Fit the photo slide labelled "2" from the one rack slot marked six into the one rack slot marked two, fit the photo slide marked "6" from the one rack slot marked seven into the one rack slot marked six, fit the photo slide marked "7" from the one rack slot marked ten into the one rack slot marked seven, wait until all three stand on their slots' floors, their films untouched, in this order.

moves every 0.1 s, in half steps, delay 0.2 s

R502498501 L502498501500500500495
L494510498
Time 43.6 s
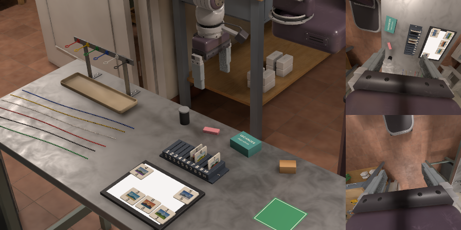C534 R550692728500600500431500427094e603589721 L511694582499600499432499427094e546588617

R502500501 L484526495500500500492
L474548488
L466568486500500500496
L465580485
L466586486499500502495
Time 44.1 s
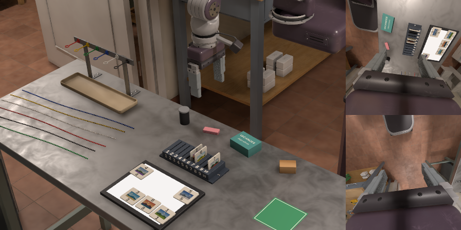C534 R551692728500600500432500427094e603589721 L507702580500600500432500427080e542592614

L472586489499500502500
L477588492499500502495
L481590493
L485590493499500502496
L492580495
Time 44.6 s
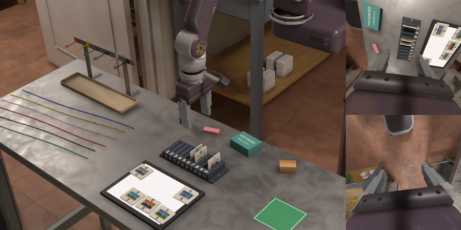C534 R550692728500600500431500427094e603589721 L499726576501600500432501427070e529609604

L497562498
L500540500
L502520501
L503508502
hold
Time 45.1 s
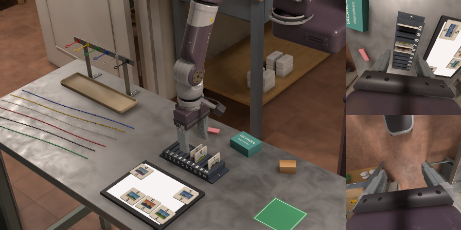C534 R550692728500600500431500427094e603589721 L496743575500600500432500427066e522625598

hold
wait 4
L502496501
L503496502
L503496502
hold
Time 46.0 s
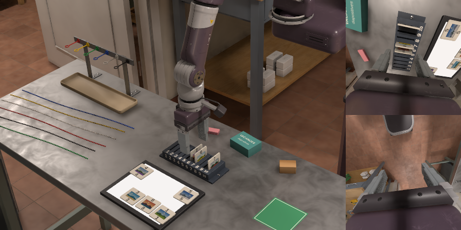C534 R550692728500600500431500427094e603589721 L497744575500600500432500427066e522626598

hold
L502500501
L502506501
L502514501
L502524501
L502528501502500501500
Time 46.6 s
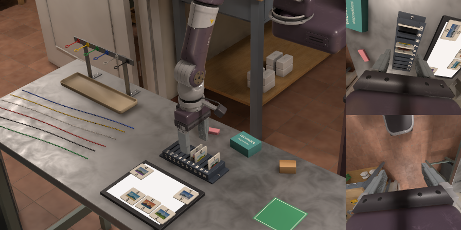C534 R550692728500600500431500427094e603589721 L497744575500600500432500427066e522626598

L502522501
L502514501
L502506501
hold
hold
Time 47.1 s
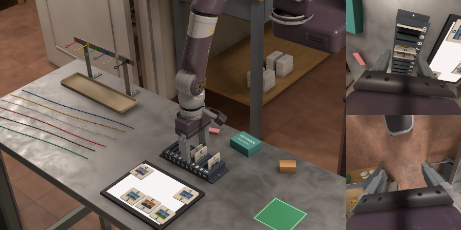C534 R550692728500600500431500427094e603589721 L497750575500600501432500427066e521631597

L502498501499500502479
hold
hold
hold
L502496501
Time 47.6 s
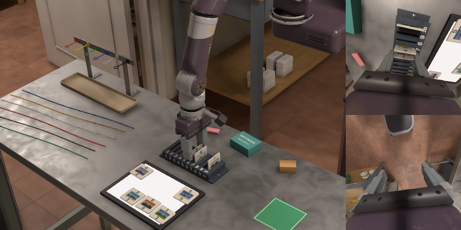C534 R550692728500600500431500427094e603589721 L497751575499600500432499427049e521632597

L502488501
L502478501
L503470499
L502468501
L496474507
L489482514
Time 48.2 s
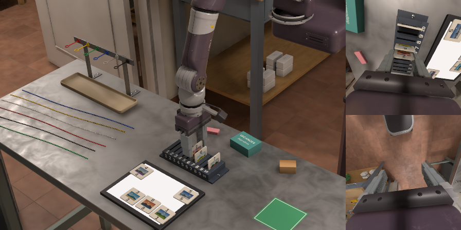C534 R550692728500600500431500427094e603589721 L497747575499600500432499427050e521628597

L474490526
L462496537
L461502542
L465504537
L477504525
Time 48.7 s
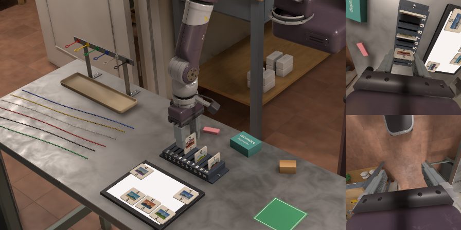C534 R550692728500600500431500427094e603589721 L491743580499600500432500427050e519626602

L489504514500500500500
L496502507
hold
hold
hold
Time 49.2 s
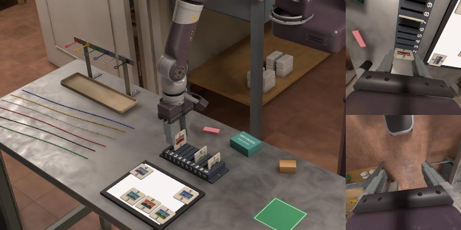C534 R550692728500600500431500427094e603589721 L485745586499600500432500427050e515628606

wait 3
L502500501
L502504501
L500504500
L502504501
L502506501
L503506499
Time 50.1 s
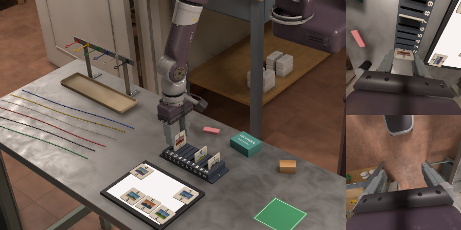C534 R550692728500600500431500427094e603589721 L485746586499600500432500427050e514628606

hold
hold
hold
L502506501
L502514501
